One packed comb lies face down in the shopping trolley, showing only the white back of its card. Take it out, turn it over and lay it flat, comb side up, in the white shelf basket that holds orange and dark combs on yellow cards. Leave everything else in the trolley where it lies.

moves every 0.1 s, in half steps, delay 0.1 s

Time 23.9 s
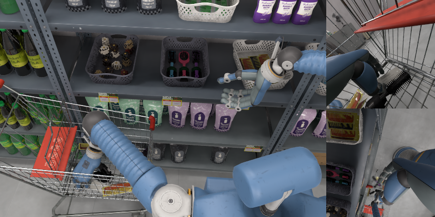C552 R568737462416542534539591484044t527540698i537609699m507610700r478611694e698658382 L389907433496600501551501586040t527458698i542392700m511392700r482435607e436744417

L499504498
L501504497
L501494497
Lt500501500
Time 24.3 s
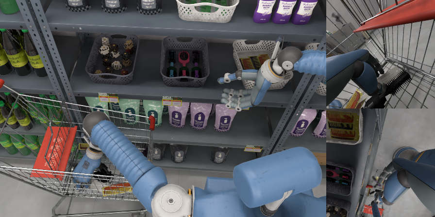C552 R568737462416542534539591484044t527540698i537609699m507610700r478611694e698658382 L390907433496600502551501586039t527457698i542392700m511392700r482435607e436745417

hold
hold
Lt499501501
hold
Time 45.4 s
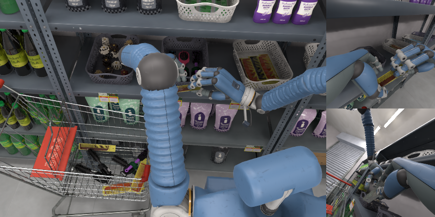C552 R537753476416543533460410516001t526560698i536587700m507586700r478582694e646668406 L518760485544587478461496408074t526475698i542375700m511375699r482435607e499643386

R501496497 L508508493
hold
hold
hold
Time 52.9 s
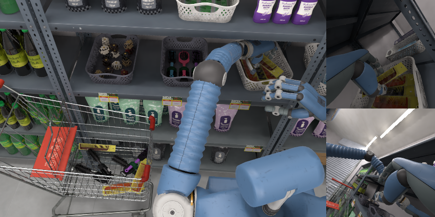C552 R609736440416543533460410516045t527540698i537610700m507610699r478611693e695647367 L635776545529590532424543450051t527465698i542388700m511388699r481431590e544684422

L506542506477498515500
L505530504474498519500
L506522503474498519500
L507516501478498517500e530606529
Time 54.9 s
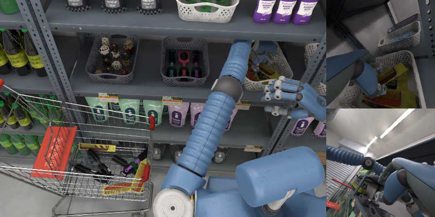C552 R609737440416543533461410516045t527540698i537610700m507610699r478611693e694647367 L636785546514598510420517443051t527465698i542388700m511388699r481431590e559705425

L493498495
L490500494
L488504495e487526518
L491508496e485528518
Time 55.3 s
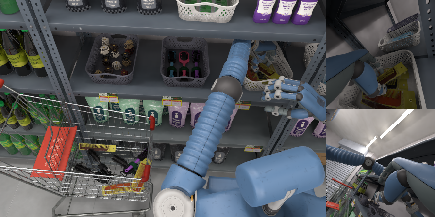C552 R609737440416543533461410516045t527540698i537610700m507610699r478611693e694647367 L636786546514599510420517443051t527465698i542388700m511388699r481431590e558704426

L493510495
L494510494
L497508495
L497508495
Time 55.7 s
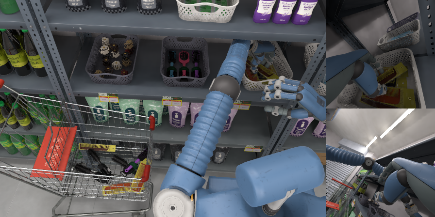C552 R609737440416543533461410516045t527540698i537610700m507610699r478611693e694647367 L635788546514598510420517442051t527465698i542388700m511388699r481431590e557705426

L497496495
hold
hold
hold
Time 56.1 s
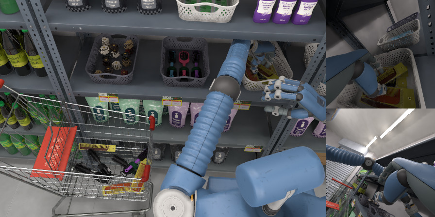C552 R609737440416543533461410516045t527540698i537610700m507610699r478611693e694647367 L635788546514599510420517442051t526464698i542388700m511388699r481431590e557705426

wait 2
Lt500496500i500503500m500502500
Lt500499500i500501500m500501500
Lt500501500i500499500m500499500
Lt500502500i500497500m500497500
Lt500504500i500496500m500496500
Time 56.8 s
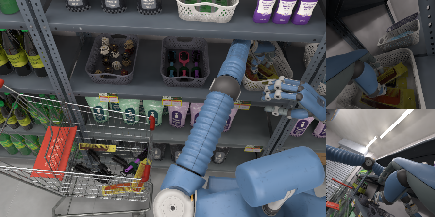C552 R609737440416543533461410516045t527540698i537610700m507610699r478611693e694647367 L635788546514599510420517443053t526466698i542387700m511387700r481431590e557705426

Lt500506500i500494500m500494500r500501503
Lt500507500i500495500m500495500r500502508
L495498496t500506500r500502508
Lt501505500r500501509
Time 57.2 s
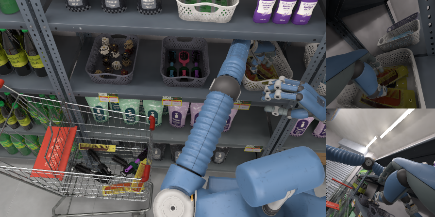C552 R609737440416543533461410516045t527540698i537610700m507610699r478611693e694647367 L635788546514599510420517442065t526471698i542380700m511380700r482433595e557705426

Lm500499500r500502508
Lr500502507
hold
L497496495t500501501r500501502
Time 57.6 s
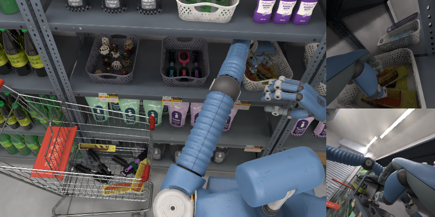C552 R609737440416543533461410516045t527540698i537610700m507610699r478611693e694647367 L635788546514599510420517442068t527473698i542380700m511379700r482435605e557705426

L497494495
L497490495
L495486496
L494480494503500498500t500499500
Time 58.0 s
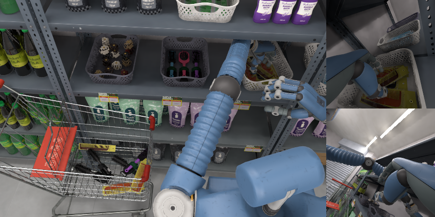C552 R609737440416543533461410516045t527540698i537610700m507610699r478611693e694647367 L635787546514599510420517443069t526474699i542380700m511379700r482436606e557705426

L492476493510500492500t500497500e479480503
L491474491518500488500e458454503
L488474491525500484500e426442507
L488468486530500481500e400446514
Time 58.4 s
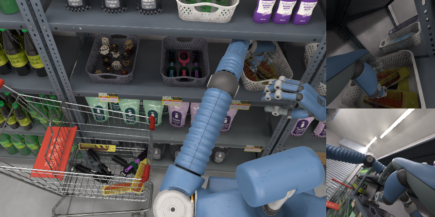C552 R609736440416542533461409516045t527540698i537610700m507610699r478611693e695647367 L635784546519596519421527444066t527472699i542380700m511379700r482436606e551694425

L489458485528502480500e385466523
L491452484524502482500e373492532
L490444487522502483500e367518540
L488436486521502484500e364536539
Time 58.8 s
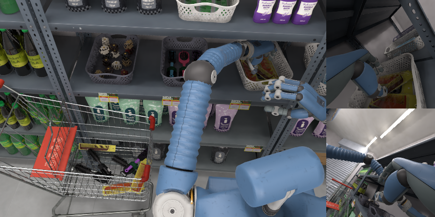C552 R609736440416542533461409516045t527540698i537610700m507610699r478611693e695647367 L635775545528589536425544451066t527471699i542380700m511379700r482436606e527688429

L488424486519502485500e366556538
L486418487516502484500e383568536
L489426488515504485500
L491442491511504487500
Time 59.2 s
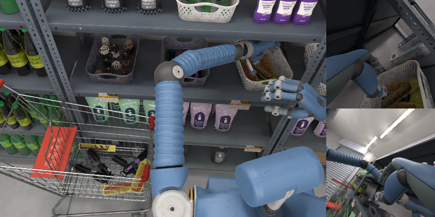C552 R609736440416543533461409516045t527540698i537610700m507610699r478611693e695647367 L633761544534582546429555456066t527471699i542380700m511379700r482436606e502697435

L494468494
hold
L498500497501502497500
hold
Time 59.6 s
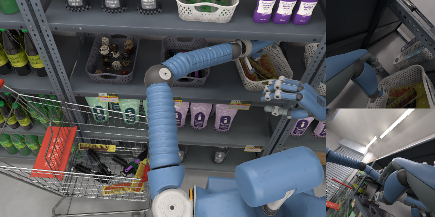C552 R609737440416543533461409516045t527540698i537610700m507610699r478611693e695647367 L633757544538579548430558459066t527471699i542380700m511379700r482436606e497701436

hold
hold
hold
hold
L496500493
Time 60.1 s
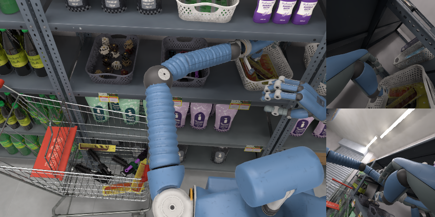C552 R609737440416543533461410516045t527540698i537610700m507610699r478611693e695647367 L633757544538579548430558459066t527471699i542380700m511379700r482436606e497702436

L496502493
hold
hold
hold
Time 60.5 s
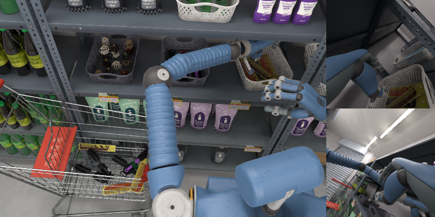C552 R609737440416543533461410516045t527540698i537610700m507610699r478611693e695647367 L633758544538579548430559459066t527471699i542380700m511379700r482436606e496703436

L479496482498498501500
L456494470497498499500
L424490453495498498500
L402492443493498499500
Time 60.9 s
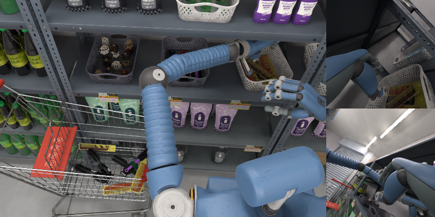C552 R609737440416542533461409516045t527540698i537610700m507610699r478611693e695647367 L627757540538580548431558457066t527471699i542380700m511379700r482436606e488703435

L390494435492498498500
L390494431490498499500e406464454
L390498431488500500500e413454448
L393496431489500501500e421442441
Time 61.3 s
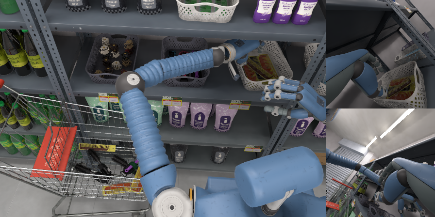C552 R609737440416542533461409516045t527540698i537610700m507610699r478611693e695647367 L608755530538580546433558454066t527471699i542380700m511379700r482436606e467703428

L393496431488500502500e425440436
L392498430488500502500e430438432
L392496430488498502500e435434424
L392494430487498501500e441430419
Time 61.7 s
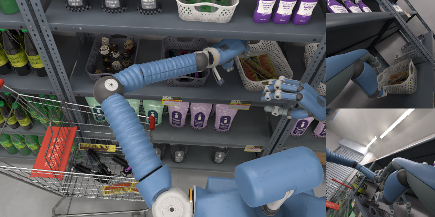C552 R609736440416542533461409516045t527540698i537610700m507610699r478611693e695647368 L588754519538582543434556451066t527471699i542380700m511379700r482436606e449699417

L392494430487498501500e449422414
L396494432488498502500
L402496436489498501500
L410496441489498501500
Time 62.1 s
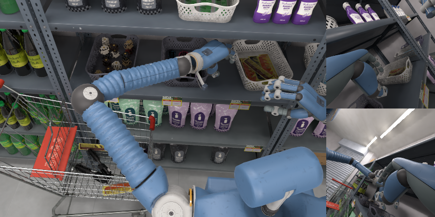C552 R608736439416542533461409516045t527540698i537610700m507610699r478611693e695647368 L569752508538583540435555447066t527471699i542380700m511379700r482436606e436692401

L414498440490500503500
L415498442490500503500
L410500441490498503500e538366403
L403506437e534384405
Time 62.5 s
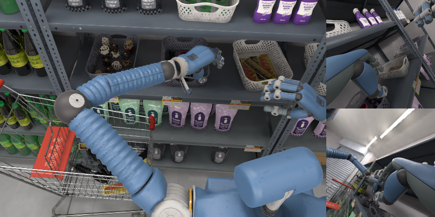C552 R608736440416542533461409516045t527540698i537610700m507610699r478611693e695647368 L553752498539584537436554445066t527471699i542380700m511379700r482436606e431680385

L398514433e526406407
L394520433e517424412
L399520437e518436421
L417518450e521444440
